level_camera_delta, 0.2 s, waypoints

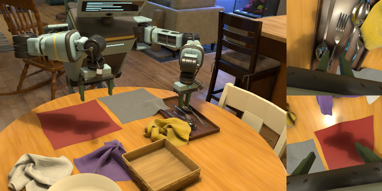R -164 546 1023, 0 100 0, -86 0 -51, 110. L 227 665 1182, 0 100 -1, -87 0 -50, 28. Base. Camera 717, 2 47 88, 100 -5 0

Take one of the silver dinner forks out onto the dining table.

L497510499500500500491 B500500500
